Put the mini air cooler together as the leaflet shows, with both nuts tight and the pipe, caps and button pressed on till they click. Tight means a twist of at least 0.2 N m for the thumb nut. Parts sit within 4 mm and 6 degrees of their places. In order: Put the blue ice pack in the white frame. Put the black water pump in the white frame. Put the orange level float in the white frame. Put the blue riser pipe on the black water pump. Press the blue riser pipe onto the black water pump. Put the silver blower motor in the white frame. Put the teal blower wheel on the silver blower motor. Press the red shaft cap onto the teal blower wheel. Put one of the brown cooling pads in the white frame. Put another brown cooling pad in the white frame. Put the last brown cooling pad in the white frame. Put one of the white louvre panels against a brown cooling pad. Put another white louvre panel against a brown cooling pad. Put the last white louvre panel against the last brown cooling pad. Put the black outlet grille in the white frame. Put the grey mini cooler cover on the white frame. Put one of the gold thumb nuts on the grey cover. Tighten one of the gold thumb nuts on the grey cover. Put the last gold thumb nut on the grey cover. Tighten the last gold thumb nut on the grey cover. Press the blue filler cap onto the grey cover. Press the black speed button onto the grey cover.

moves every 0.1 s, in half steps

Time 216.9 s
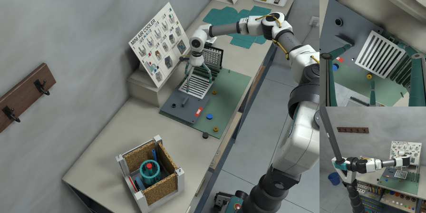C551 R535784521496600494553507585168t500416700i581547699m419547699e619681501

Rt500506500i505503499m495503499
Rt500506500i505503499m495503499
Rt500506500i505503499m495503499
Rt500506500i505503499m495503499
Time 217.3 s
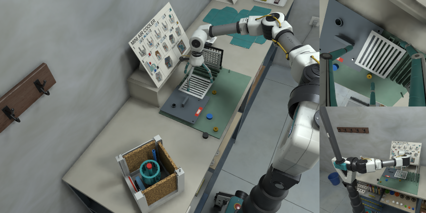C551 R535784521496600494553507585173t500423700i587550698m413550698e619681501

Rt500505500i504502499m496502499
Ri502501499m498501499
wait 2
R500516496505500497500
R499536494509500495500
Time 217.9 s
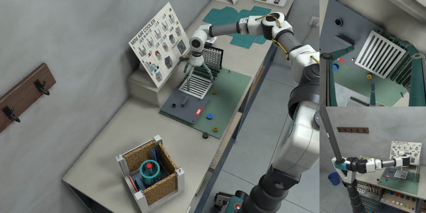C551 R535784521496600494553507585175t500428700i591552696m409553696e619681501

R499550494
R500548496
R503542496
R503534496
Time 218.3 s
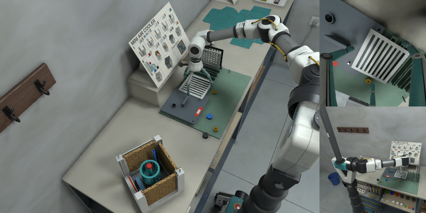C551 R535793521499600498553503585175t500428700i591553696m409553696e616684500

R502524495
R501516497
R501508497
R502504499
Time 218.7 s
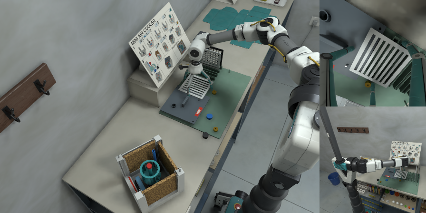C551 R535797521499600498553503585175t500428700i591553696m409553696e615686500

hold
hold
hold
Rt500511500i492496503m508496503
Rt500512501i493496503m507496503
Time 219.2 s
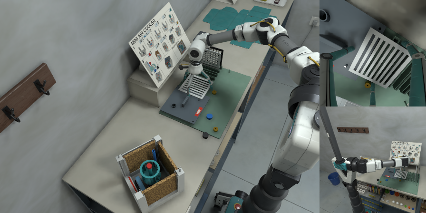C551 R535797521498600498553503585174t500429700i591552696m409552696e615687500

Rt500512500i493496502m506496502
Rt500513500i494496502m506497502
Rt500513500i492496502m507497502
Rt500513500i489495504m509496503
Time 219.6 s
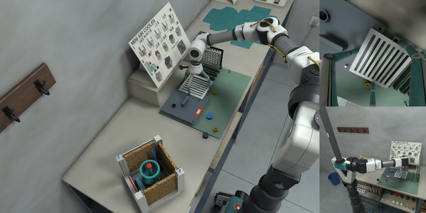C551 R535797521498600498553503585155t500445700i585548698m414549698e615686500

R503498496502500499500t500510499i487495504m511495504
Rt500507499m513494504
Rt500503499i487495504
R501498497
hold
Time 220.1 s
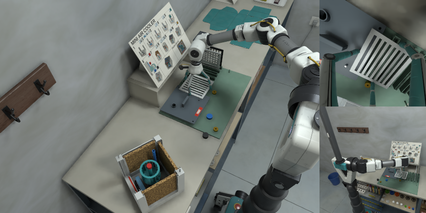C551 R535797521499600498553502585153t500447699i584549698m415549698e615686500

hold
Rt500500501i495497502m507497503
Rt500499502i493496503m511496504
Rt500500502i490495504m513495504
Rt500502501m513496504
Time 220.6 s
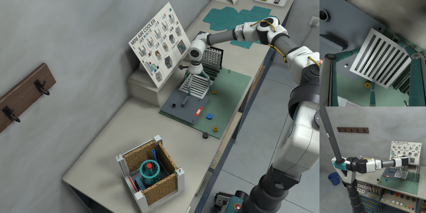C551 R535797521498600498553503585153t500445701i585547699m416548699e615686500

Rt500503500i486496504m514496504
Rt500504499i486498504
hold
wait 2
R501488497e500492500
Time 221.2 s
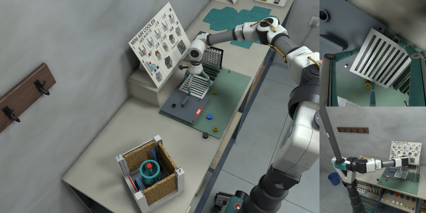C551 R535797521498600498553502585153t500446700i585548699m416548699e615686500

R503472496e499486503
R506450494t500501500i496499501m504498501
R510434492500502500500t500502500i493498502m507497503
R512434493500510500500i491499502m510496503
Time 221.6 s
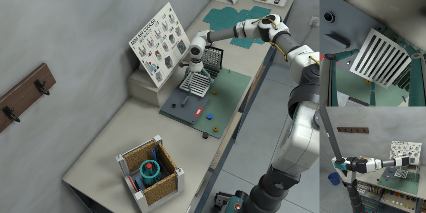C551 R536792520499600498553502585154t500445700i585548699m415549698e617683500

R511444496500520500500t500503499i489498503m513495504
R507462501500534500500t500504499i487498503
R505476502500548500500t500505499i486497504m514496504
R506484506500558500500
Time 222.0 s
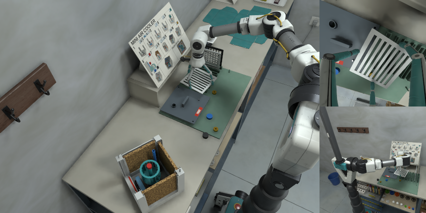C551 R537784521498600499567502574153t500446699i584549698m415548698e620680501

R507486508500566500500
R507486508501570502500
R507486508501570502500
R507488508501570502500
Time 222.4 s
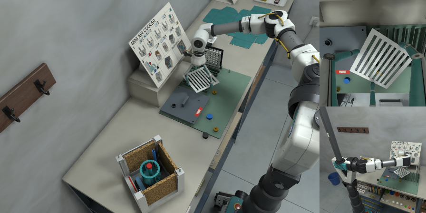C551 R538782523497600500591503542153t500447699i584549698m415549698e622679501

R508488510499570503500e505496502
R508488510499572503500e507492501
R508486510501572502500
R507486508501570502500
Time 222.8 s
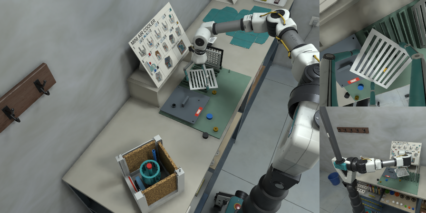C551 R539780525496600501600504500153t500447699i584549698m415549698e624677501

R508488507503570501500
R508488507503570501500
R508488507504572500500
R510488506506572499500
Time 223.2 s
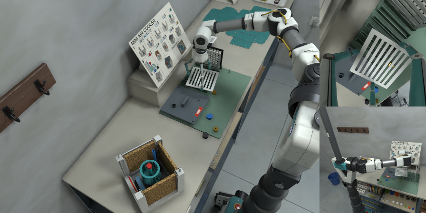C551 R540779527496600504591505460153t500447699i584549698m415549698e625677501

R510488506506570499500
R510488506508570498500
R510488506510570497500e488488500
R510490506512570498500
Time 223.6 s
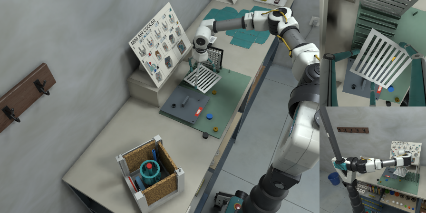C551 R542777529500600509567507426153t500447699i584549698m415549698e624675501

R510490506515570498500
R512490505516568500500
R512490505516568500500
R512490505517568502500
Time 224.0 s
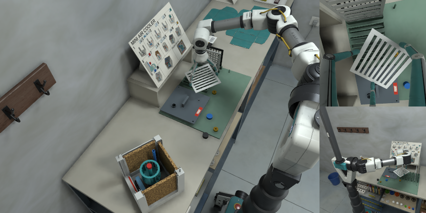C551 R544776531505599516536513408153t500447699i584549698m415549698e623674501

R510490506518568504500
R512490505521568505500
R512488505523568504500
R509488504527564503500e472492499
